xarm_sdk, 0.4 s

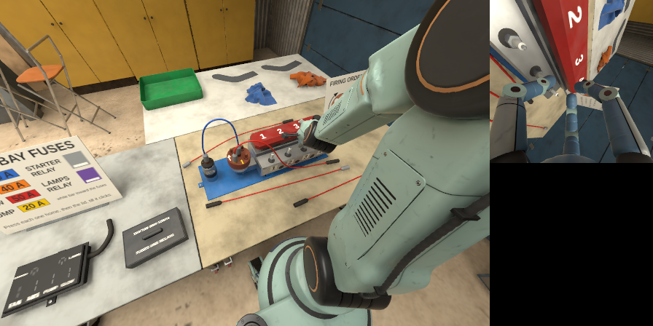R 420 -224 217, 64 -44 -63, 36 -55 75, 26, tips 0 -36 147, 12 7 146, -11 7 146. Base. Head -20 55. Camera 38 186 697, 54 -20 -82, -34 -94 0
arm.set_servo_cartesian([420.3, -223.6, 217.4, 130.1, -11.1, 46.4])
arm.set_gripper_position(156)
arm.move_thumb(0.0, -36.0, 146.9)
arm.move_index(12.0, 6.9, 146.3)
arm.move_middle(-11.4, 7.0, 146.3)
base.move(0.0, 0.0, 0.0)
head.move(-20.0, 54.9)

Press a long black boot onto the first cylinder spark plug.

arm.set_servo_cartesian([390.7, -275.1, 170.8, 136.9, 1.6, 56.0])
arm.set_gripper_position(157)
arm.move_thumb(0.0, -35.9, 146.9)
arm.move_index(12.2, 7.0, 146.4)
arm.move_middle(-11.3, 6.9, 146.3)
base.move(-0.2, -0.1, 0.0)
